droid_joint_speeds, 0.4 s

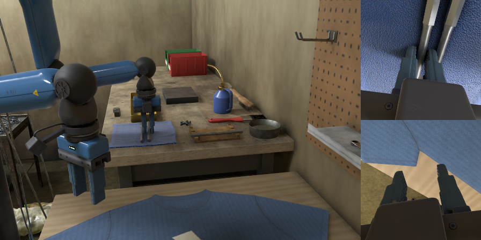R joints -12 29 71 0 -101 -76, 592 -109 92, -2 0 -100, 100 -4 -2, 44. L joints 31 -5 103 0 -98 -82, 360 383 17, 0 0 -100, -78 -63 0, 15. Torso joints 832. Base. Camera 1074 -504 450, -51 79 -33, 84 54 -3

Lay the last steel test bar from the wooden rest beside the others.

[0.00, 0.00, -0.01, 0.00, 0.00, 0.00, 0.53, -0.02, 0.12, 0.23, 0.00, -0.35, 0.05, 0.71, 0.000, 0.000, 0.000, 0.000]
